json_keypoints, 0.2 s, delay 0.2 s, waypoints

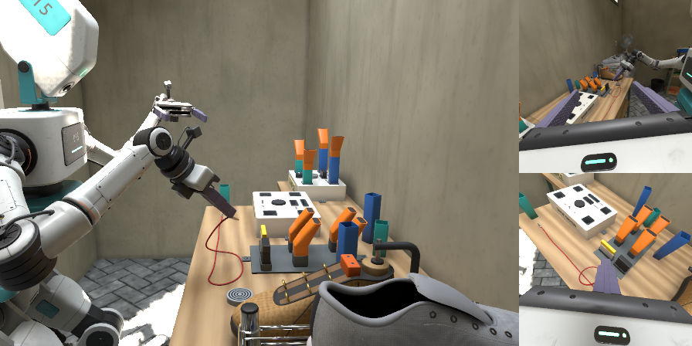R 536 -221 138, 62 35 -70, 52 -85 3, 0. L 439 274 323, 32 -94 -15, -94 -33 7, 128. Base. Camera 445 -1091 431, 18 96 -22, 98 -18 1
{"right": {"points": [461.7, -263.3, 222.1, 530.8, -212.4, 137.6, 541.2, -229.5, 138.2]}, "left": {"points": [400.7, 386.0, 340.9, 369.3, 249.2, 327.6, 508.6, 298.2, 317.8]}, "base": [0.0, 0.0, 0.000]}

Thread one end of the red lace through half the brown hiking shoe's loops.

{"right": {"points": [453.2, -345.7, 219.9, 534.0, -312.6, 136.9, 539.9, -331.7, 137.5]}, "left": {"points": [400.6, 385.7, 341.6, 369.3, 248.9, 328.1, 508.6, 298.1, 318.4]}, "base": [-0.2, 0.0, 0.000]}
